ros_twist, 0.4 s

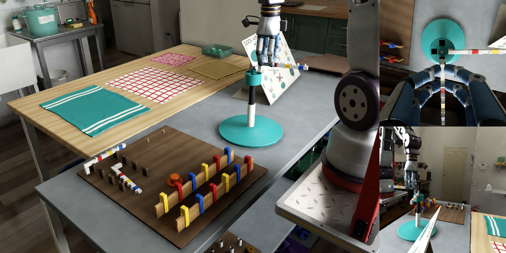R 614 -215 1139, -2 1 -100, 28 -96 -1, 2, tips 18 -9 145, 18 9 145, -18 9 145, -18 -10 145. Base. Camera 77 735 1499, 60 -63 -49, -74 -67 -4

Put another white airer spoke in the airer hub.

twist: {linear: {x: 0.006, y: 0.003, z: -0.058}, angular: {x: 0.02, y: -0.01, z: 0.03}}
gripper: {position: 0.000}
thumb: {thumb_x: 0.000, thumb_y: 0.000, thumb_z: 0.000}
index: {index_x: 0.000, index_y: 0.000, index_z: 0.000}
middle: {middle_x: 0.000, middle_y: 0.000, middle_z: 0.000}
ring: {ring_x: 0.000, ring_y: 0.000, ring_z: 0.000}
cmd_vel: {linear: {x: 0.000, y: 0.000}, angular: {z: 0.000}}
